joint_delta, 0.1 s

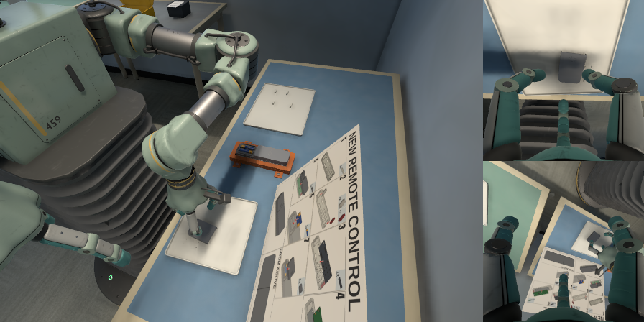R joints 101 54 -70 123 -123 141 109, 374 -255 293, 0 0 -100, 0 100 0, 142, tips 0 -82 147, 71 41 147, -71 41 147. L joints 85 10 -98 107 -129 100 11, 397 -30 58, 0 0 -100, 56 -83 0, 66, tips 0 42 146, 35 -21 147, -35 -20 147. Torso joints 328. Base. Camera 647 -253 598, -30 59 -75, 92 39 -6

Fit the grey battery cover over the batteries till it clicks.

R500499500500500500501500 L501479489482508485447501t500500500i501500500m500500500 B500500500
